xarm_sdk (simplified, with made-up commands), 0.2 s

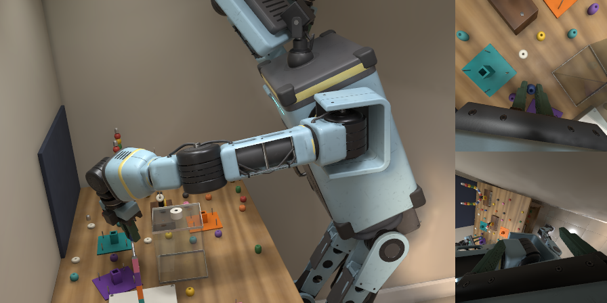R 31 -380 483, 35 -1 -94, -77 -57 -28, 110. L 578 96 70, -19 -17 -97, -67 74 0, 17. Base. Camera 388 1282 765, -7 -93 -37, -99 10 -6
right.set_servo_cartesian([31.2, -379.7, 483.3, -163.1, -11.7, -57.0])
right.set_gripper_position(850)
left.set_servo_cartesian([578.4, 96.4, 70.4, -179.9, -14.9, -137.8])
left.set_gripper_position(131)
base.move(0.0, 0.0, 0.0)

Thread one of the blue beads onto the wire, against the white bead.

right.set_servo_cartesian([31.1, -379.9, 483.2, -163.1, -11.7, -57.0])
left.set_servo_cartesian([573.5, 87.0, 119.4, -180.0, -15.0, -137.8])
left.set_gripper_position(0)
base.move(-0.2, 0.0, 0.0)
